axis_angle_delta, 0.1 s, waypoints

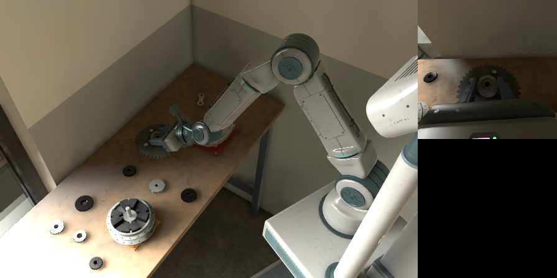R 585 345 131, 73 40 -56, 49 -87 0, 45. Camera -252 662 1150, 55 -34 -76, -53 -85 0

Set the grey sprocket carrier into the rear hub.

position: -6.0 3.7 3.3; rotation: 0.01 -0.02 1.00 13.8; gripper: 3.3
